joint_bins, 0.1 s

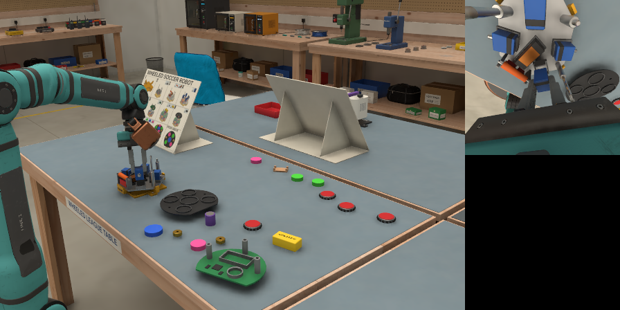R joints -32 -5 113 -8 84 149, 486 227 88, -11 -24 -96, 90 -43 0, 25. Base. Camera -100 -1189 670, 52 78 -34, 82 -57 -4

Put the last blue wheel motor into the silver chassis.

128 128 129 129 127 127 0 128 128 128
